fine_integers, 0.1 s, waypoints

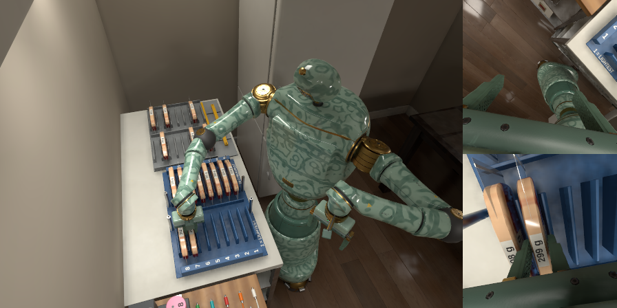R 593 -135 76, 0 0 -100, -86 52 0, 26. L 343 276 245, 0 0 -100, 0 -100 0, 110. Base. Camera 902 394 1131, -49 -48 -72, -70 71 0
59258,-13483,7628,15460,-27342,-21,2578,34327,27569,24485,31415,0,-32,11000,0,0,0

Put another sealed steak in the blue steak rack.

58235,-14438,13529,15466,-27351,-78,2578,34331,27538,24481,31416,0,-18,11000,-28,38,7
